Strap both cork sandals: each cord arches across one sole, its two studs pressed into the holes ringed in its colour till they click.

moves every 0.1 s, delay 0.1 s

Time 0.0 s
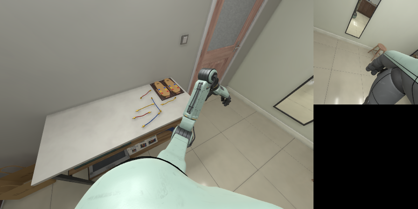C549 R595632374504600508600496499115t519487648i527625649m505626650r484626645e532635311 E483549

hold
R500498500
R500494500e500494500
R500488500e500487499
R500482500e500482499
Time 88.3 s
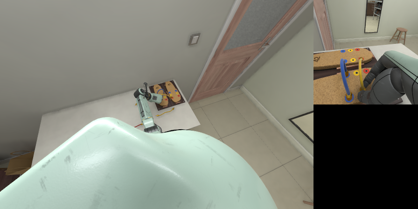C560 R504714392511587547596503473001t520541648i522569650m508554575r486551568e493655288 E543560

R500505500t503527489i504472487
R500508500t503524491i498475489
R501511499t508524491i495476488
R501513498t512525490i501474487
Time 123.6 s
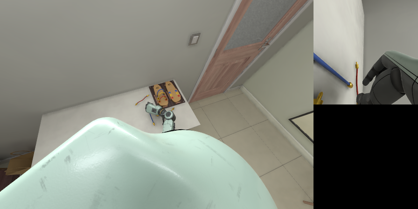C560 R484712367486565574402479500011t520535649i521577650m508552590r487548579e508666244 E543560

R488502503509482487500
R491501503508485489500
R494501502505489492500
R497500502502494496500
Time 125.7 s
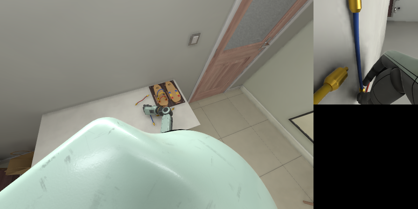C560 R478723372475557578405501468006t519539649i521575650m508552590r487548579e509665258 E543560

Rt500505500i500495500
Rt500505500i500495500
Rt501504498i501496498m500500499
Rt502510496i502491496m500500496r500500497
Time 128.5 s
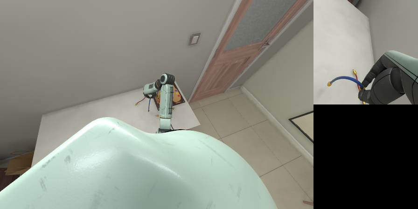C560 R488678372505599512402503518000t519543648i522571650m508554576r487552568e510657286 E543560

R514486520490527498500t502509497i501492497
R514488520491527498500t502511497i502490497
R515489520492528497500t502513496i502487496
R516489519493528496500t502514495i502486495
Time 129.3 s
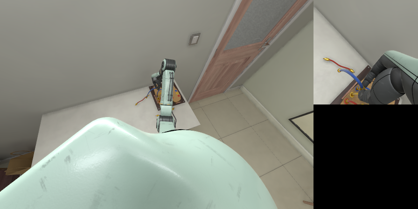C560 R501668388507597476450524583000t519544648i522571650m508554576r487552568e512648303 E543560

R518493518492527500500
R518494517491527502500
R519493517491527503500
R519494516493527504500
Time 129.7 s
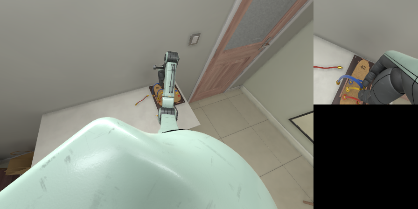C560 R509665396492592462487537592000t519544648i522570650m508554576r487552568e514640312 E543560

R520495514494528506500
R521496512495528508500
R522497509495527509500
R520498506497527509500
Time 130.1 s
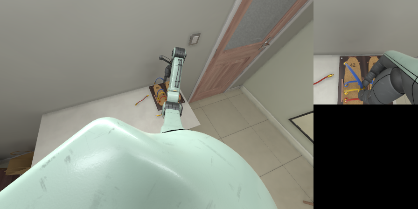C560 R517663402466586462521546586000t519544648i522571650m508554576r487552568e520634318 E543560

R519500502499527510500
R518502499501527511500
R518503498502527511500t503515495i502485495
R518504498504527511500t502509497i501491497
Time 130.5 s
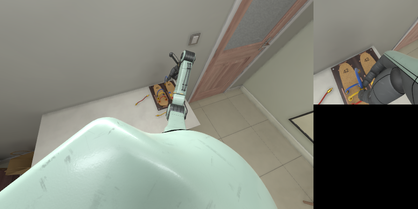C560 R524663403440578481546553571000t519544648i522571650m508554576r487552568e526636314 E543560

R518505497506527510500t502507498i501493498
R517506496508527509500t502508498i501492498
R516507495509527508500
R516509495509527507500i501491497
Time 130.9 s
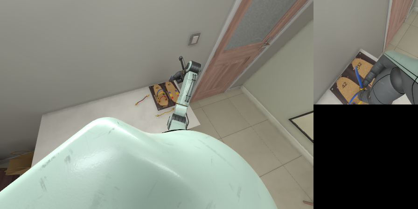C560 R531665404428568516564555553000t520543648i522571650m508554576r487552568e528645303 E543560

R516510495509527507500t501510497i502489496
R516512495509527507500t500508497i501491497
R516514496509527507500t500508498i501492498
R514515496509527507500t500510497i501490497
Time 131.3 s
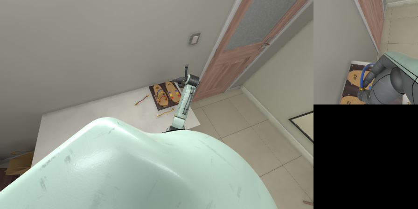C560 R539669403436555554576557531000t520543648i521571650m508554576r487552568e524655287 E543560

R512517496509527506500t501511496i502488496
R509520496509527505500t501513496i502486495
R505522497507527503500t501515495i503484494
R498528500504522500500t501518494i503482493
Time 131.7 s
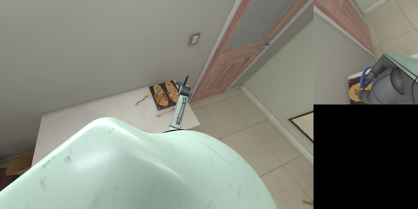C560 R545676403460541582578562507000t520543648i521571650m508554576r487552568e518661274 E543560

R487540507499512496500
R479549512493504492500
R475549514489501488500
R476543513486500485500
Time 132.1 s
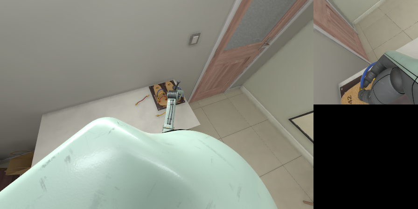C560 R540695406477547585583555492000t520544648i521570650m508554576r487552568e512662272 E543560

R481530511482500482500
R486518508480500479500
R490510506480500479500
R493506504482500481500
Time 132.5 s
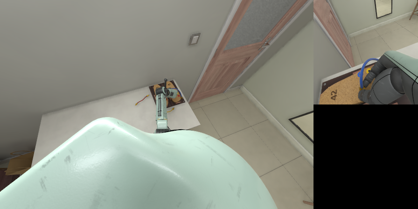C560 R533708410495572569595525481000t519544648i521570650m508554576r487552568e508658286 E543560

R496502503486500485500
R498501502491501490500t502513496i502487496
R499500501t502507498i501492498
R500500500499500499500i501493498
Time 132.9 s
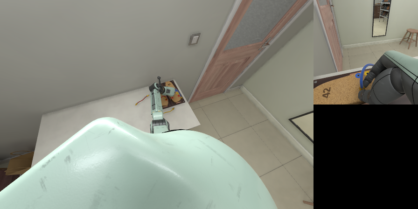C560 R532710410511583555597502478000t519543648i521571650m508554576r487552568e503651297 E543560

Rt501507498
hold
hold
hold
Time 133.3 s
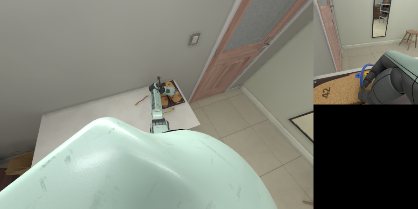C560 R532710411511583555598502478000t520543648i521571650m508554576r487552568e503651298 E543560

hold
R501500499500496500500
R501500499500493500500
R502499500500489500500
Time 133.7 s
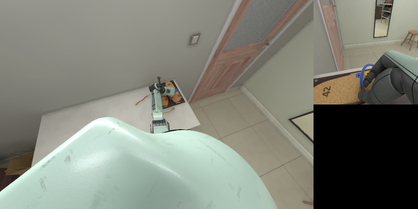C560 R532710410509583555598502482000t520543648i521571650m508554576r487552568e503651297 E543560

R503499500500486500500
R503500499500485500500t501508498i502491497
R502500499500485500500
R501500500501488500500i501492498
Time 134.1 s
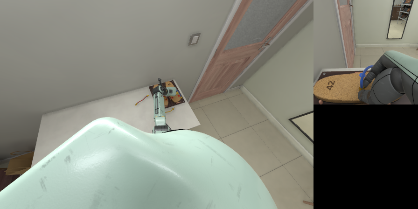C560 R532710410497584555600501503000t520543649i522571650m508554576r487552568e506655290 E543560

R501499500501492500500
R501499500500496500500
hold
R500500500
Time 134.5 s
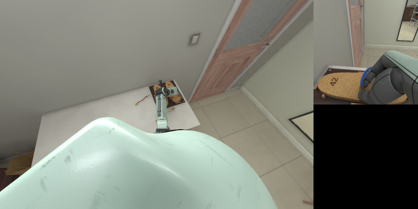C560 R532710410491583555599502513000t520543649i521571650m508554576r487552568e508657286 E543560

hold
R500501499t501509497i502490496
R500503498502500498500t501511497i502488496
R500505498504500497500
R500506499
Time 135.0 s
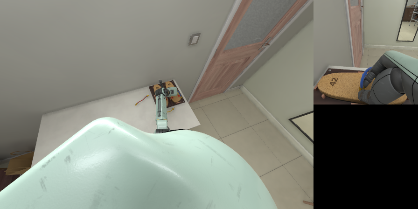C560 R533710410492583556599500513000t520543648i522571650m508554576r487552568e507658285 E543560

R500505499501500499500
R500504500
R500505500
R500505500
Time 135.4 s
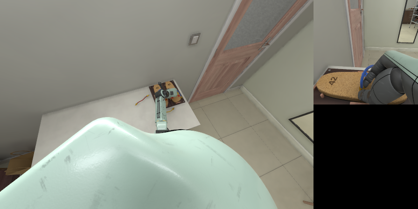C560 R533712410494581558599498513000t520543649i521571650m508554576r487552568e507658284 E543560

R500505499
R500504500t501514495i502486495
Rt501516494i503483494
R500502500t501519493i503480492
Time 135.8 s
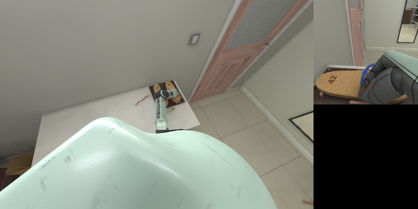C560 R533714410494581558599498513000t520544649i521571650m508554576r487552568e507658285 E543560

Rt502521492i504478491
Rt502523491i504476490
Rt503525490i505475489
hold
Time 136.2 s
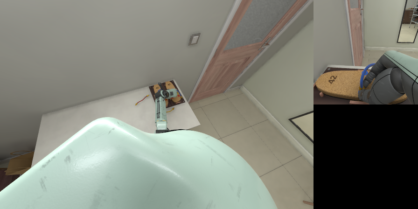C560 R533714410494581558599498513000t520544648i521570650m508554576r487552568e507658285 E543560

hold
hold
R500503502t507519492i496481491
R499507503t507515494i496486494
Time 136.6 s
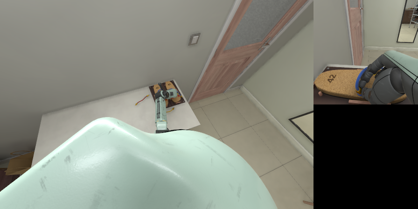C560 R533714410494582557599498513000t515553645i530561647m508554576r487552568e507658284 E543560

R497510502t505505498i495493497m500500501r500499500
R496512501t505500501i495497499m500500502r500499501
R499501501500500500500t507495503i497499500m500500503r500499503
R500501500t507490505i498503501m500499504r500499504
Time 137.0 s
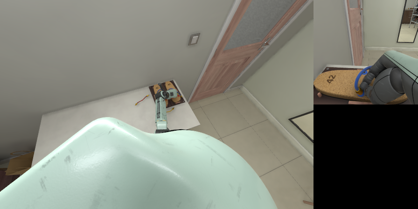C560 R533716411495581559599497513000t513560642i524561647m508554577r487551568e507658286 E543560

Rm500499505r500498504
Rt508493504i499502501m500499504r500499504
Rm500500503r500499503
Rt508491504i500503502
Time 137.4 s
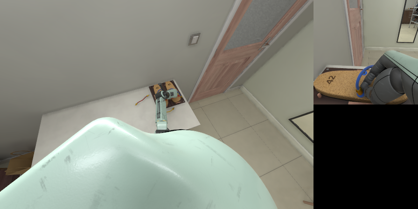C560 R534715410495581559599498513000t511557643i523563648m508553582r487549573e507658285 E543560

Rt507489505i499509503m499500507r500499506
Rt507491505
Rt506492504i499507502
Rt504490502i500499500m500500501
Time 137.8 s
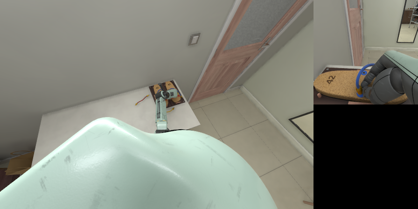C560 R534715410495581558599497513000t514555645i522570651m508552588r487548579e507658285 E543560

Rt504501499i502486496m501500498r500500498
R499501502t505512495i504476491m501500496r500500496
R499499500t505520491i505473487
R500497498t504516492i503479489
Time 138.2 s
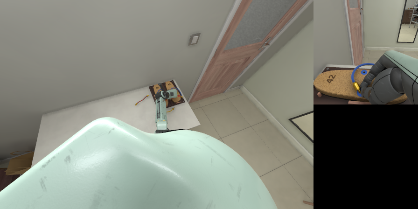C560 R534716410494581558599498513000t518553645i524565650m508552587r487548578e507658284 E543560

R500496498t502502498i500493496m500500501r500500501
R500497499t503485502i500510501m499500503r500500503
Rt502480503i499516503m499500504r500500504
Ri499514503
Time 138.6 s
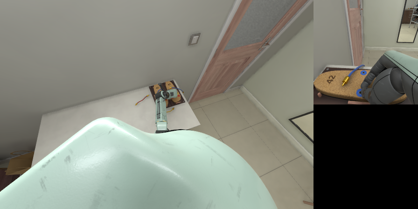C560 R533714409494581558599498513000t517550645i523565648m508552587r487548577e507658284 E543560

Rm500500501r500500501
Rt501498501
hold
Rt501501500i499501500
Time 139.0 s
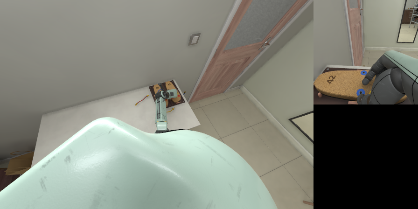C560 R533714409494581558599498513013t518533648i522579651m508552590r487548580e507658284 E543560

R499500500
Rt500501500
R499500500
hold
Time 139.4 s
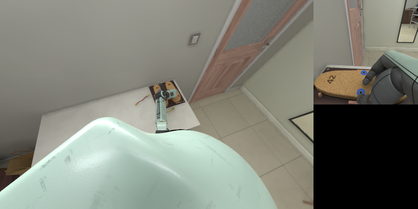C560 R533714409494581558599498513013t519534648i521580651m508552590r487548580e507658284 E543560

hold
Rt500501500
hold
hold
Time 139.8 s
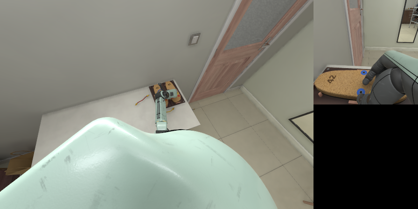C560 R533714409494581558599498513012t519535648i521580651m508552590r487548580e507658284 E543560

hold
hold
hold
hold
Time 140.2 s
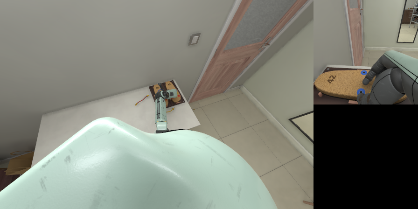C560 R533714409494581558599498513011t519535648i521580651m508552590r487548580e507658284 E543560

R500486497499498498500t500499501i499501500
R499471493498495495500
R497462488497492491500
R496459483497488488500
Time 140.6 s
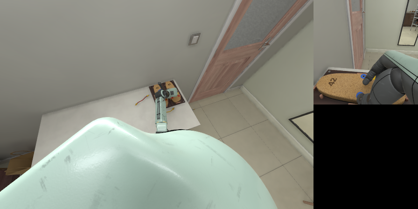C560 R533708408495582557598494516012t519535649i520580651m508552590r487548580e507659281 E543560

R496461480496485485500
R496468478495484483500
R495474477495483483500
R495478477494482482500
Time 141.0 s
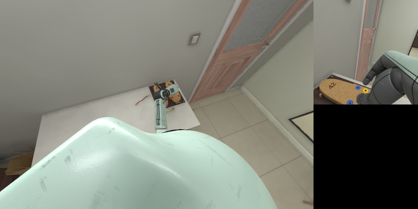C560 R531691399502586551589475537013t519534649i520580651m508552590r487548580e507663270 E543560

R495482477494482482500
R494485477495483482500
R494487477495484482500
R495489478495484483500
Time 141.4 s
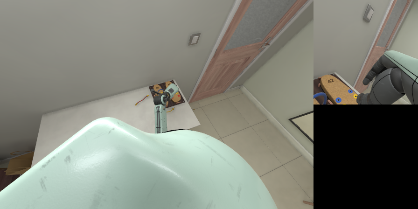C560 R529683389514588546567458562013t519534649i520580651m508552590r487548580e507665257 E543560

R496492482496487487500
R497494487497491491500
R499497494498495495500
hold
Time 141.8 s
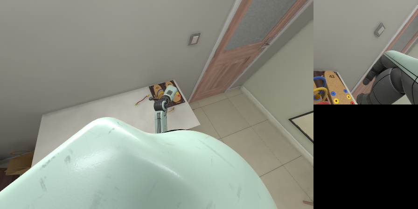C560 R528679381523587544543450575013t519535649i520580651m508552590r487548580e508666248 E543560

hold
hold
hold
hold
B499500496
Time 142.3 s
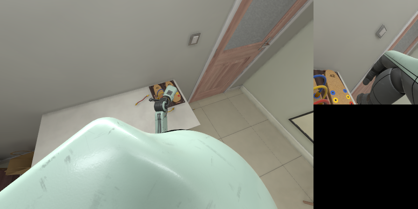C560 R528679380524587543541450576013t519535649i520580651m508552590r487548580e508666247 E543560

B494500487
B488500474
R500499498 B483501462
B479501452
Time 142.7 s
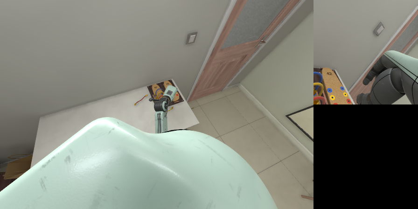C560 R528679380524587543542451576013t519535649i520580651m508552590r487548580e507666246 E543560

B476501447
R500500500 B474501444
B475501444
R500500500 B477501449
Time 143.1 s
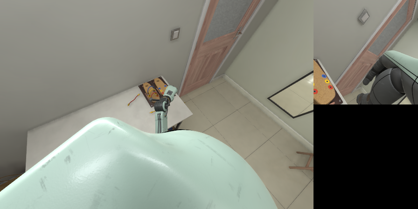C560 R528679380524587543542450576013t519535649i520580651m508552590r487548580e507666247 E543560

B480501456
B485501467
B491500480
R499501501 B497500492
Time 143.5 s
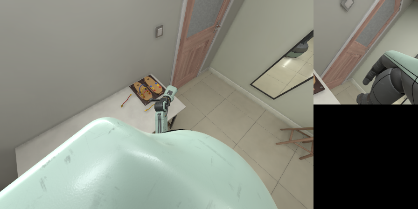C560 R528678380524587544542450576013t519534649i520580651m508552590r487548580e508666247 E543560

R499501502 B500500494
B500500487
B500500476
R501499498 B500500466
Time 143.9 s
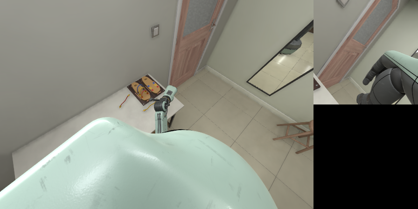C560 R528679380524587543542451576013t519535649i520580651m508552590r487548580e507666247 E543560

B500500458
B500500451
B500500446
B500500442
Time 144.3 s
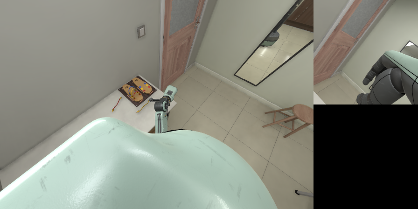C560 R528679380524587543542450576013t519535649i520580651m508552590r487548580e508666247 E543560

B500500438
B500500436
R501500500 B500500437
B500500439
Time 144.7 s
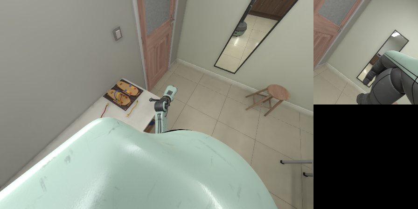C560 R528679380524587543542450576013t519534649i520580651m508552590r487548580e508666247 E543560

B500500442
B500500446
B500500452
B500500460
